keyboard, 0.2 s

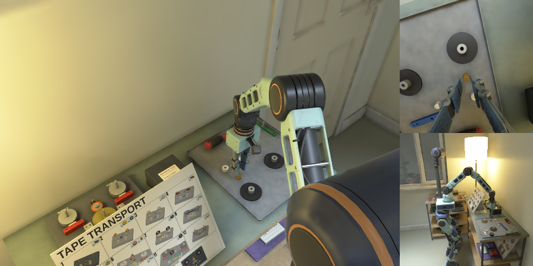R 135 991 853, 0 100 1, -78 0 -63, 23. Base. Camera 1056, 0 70 72, 100 0 0

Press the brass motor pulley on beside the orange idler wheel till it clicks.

-
